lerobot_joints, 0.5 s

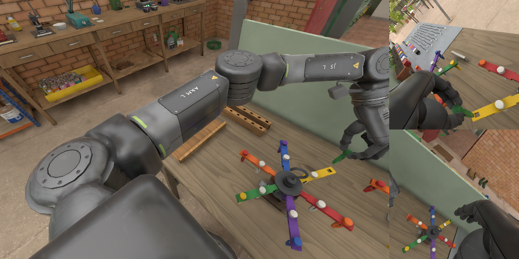R joints 118 53 -61 98 -93 112 -138, 416 -288 509, 0 0 -100, 100 0 0, 96, tips 15 -12 123, 21 106 124, 4 106 125, -13 107 122, -28 104 102. L joints 94 3 -90 47 -54 77 109, 530 -74 214, 2 -1 -100, 37 93 0, 10, tips 15 -35 125, 23 -59 125, 5 -61 126, -10 -43 56, -22 -42 50. Torso joints 321. Base. Head 45 48. Camera 59 53 589, 45 47 -75, 71 -71 -2
{"right_j1.pos": 118.2, "right_j2.pos": 53.4, "right_j3.pos": -60.8, "right_j4.pos": 98.2, "right_j5.pos": -93.5, "right_j6.pos": 111.6, "right_j7.pos": -137.5, "right_grip.pos": 100, "right_thumb_x.pos": 15.0, "right_thumb_y.pos": -12.0, "right_thumb_z.pos": 123.1, "right_index_x.pos": 21.1, "right_index_y.pos": 105.6, "right_index_z.pos": 124.2, "right_middle_x.pos": 4.0, "right_middle_y.pos": 106.3, "right_middle_z.pos": 125.3, "right_ring_x.pos": -12.5, "right_ring_y.pos": 106.7, "right_ring_z.pos": 121.6, "right_little_x.pos": -28.1, "right_little_y.pos": 104.4, "right_little_z.pos": 102.2, "left_j1.pos": 94.2, "left_j2.pos": 2.5, "left_j3.pos": -89.8, "left_j4.pos": 46.5, "left_j5.pos": -53.9, "left_j6.pos": 77.3, "left_j7.pos": 108.6, "left_grip.pos": 10, "left_thumb_x.pos": 14.8, "left_thumb_y.pos": -34.7, "left_thumb_z.pos": 124.6, "left_index_x.pos": 23.2, "left_index_y.pos": -58.6, "left_index_z.pos": 125.4, "left_middle_x.pos": 5.5, "left_middle_y.pos": -60.8, "left_middle_z.pos": 125.8, "left_ring_x.pos": -10.0, "left_ring_y.pos": -42.9, "left_ring_z.pos": 55.9, "left_little_x.pos": -22.0, "left_little_y.pos": -42.0, "left_little_z.pos": 50.4, "t1.pos": 320.6, "forward.pos": 0.0, "left.pos": 0.0, "turn_left.pos": 0.0, "pan.pos": 45.0, "tilt.pos": 48.1}

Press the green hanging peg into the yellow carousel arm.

{"right_j1.pos": 118.3, "right_j2.pos": 53.4, "right_j3.pos": -60.8, "right_j4.pos": 98.2, "right_j5.pos": -93.4, "right_j6.pos": 111.7, "right_j7.pos": -137.5, "right_grip.pos": 100, "right_thumb_x.pos": 14.9, "right_thumb_y.pos": -12.0, "right_thumb_z.pos": 123.1, "right_index_x.pos": 21.1, "right_index_y.pos": 105.6, "right_index_z.pos": 124.3, "right_middle_x.pos": 3.9, "right_middle_y.pos": 106.3, "right_middle_z.pos": 125.3, "right_ring_x.pos": -12.6, "right_ring_y.pos": 106.7, "right_ring_z.pos": 121.6, "right_little_x.pos": -28.2, "right_little_y.pos": 104.3, "right_little_z.pos": 102.2, "left_j1.pos": 91.9, "left_j2.pos": 2.4, "left_j3.pos": -91.7, "left_j4.pos": 47.8, "left_j5.pos": -55.4, "left_j6.pos": 71.4, "left_j7.pos": 115.6, "left_grip.pos": 0, "left_thumb_x.pos": 15.2, "left_thumb_y.pos": -47.8, "left_thumb_z.pos": 120.6, "left_index_x.pos": 22.9, "left_index_y.pos": -52.8, "left_index_z.pos": 123.6, "left_middle_x.pos": 5.5, "left_middle_y.pos": -53.8, "left_middle_z.pos": 123.0, "left_ring_x.pos": -10.2, "left_ring_y.pos": -42.4, "left_ring_z.pos": 55.8, "left_little_x.pos": -21.5, "left_little_y.pos": -41.6, "left_little_z.pos": 50.8, "t1.pos": 320.5, "forward.pos": 0.0, "left.pos": 0.0, "turn_left.pos": 0.0, "pan.pos": 44.9, "tilt.pos": 48.0}
